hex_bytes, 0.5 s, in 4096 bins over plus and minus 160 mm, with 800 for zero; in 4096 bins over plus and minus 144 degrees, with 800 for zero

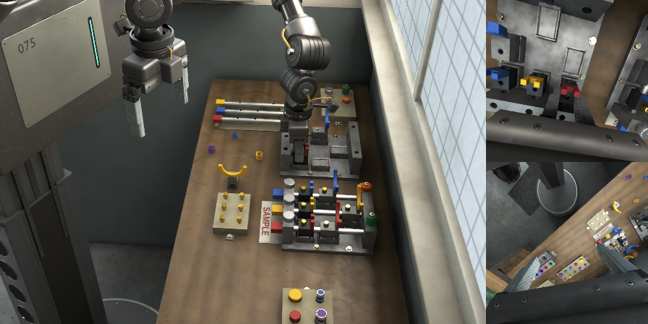R -143 559 824, 0 100 0, 53 0 85, 110. L 146 909 1152, 7 100 -1, -8 0 -100, 25. Base. Camera 964, 0 63 78, 100 0 0

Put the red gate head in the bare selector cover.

8008008008008008000007F37FD842800800800A8C800800800
